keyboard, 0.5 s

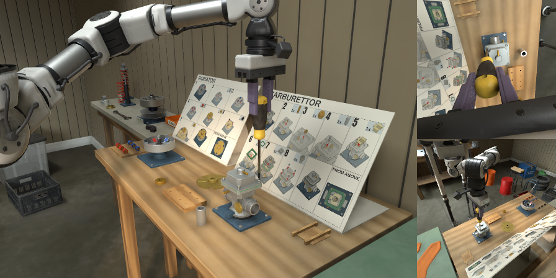R 113 178 750, 1 100 1, -81 1 -59, 31. Base. Camera 462, -1 32 95, 100 3 0

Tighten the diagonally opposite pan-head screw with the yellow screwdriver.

> a1 q60 l1 x9
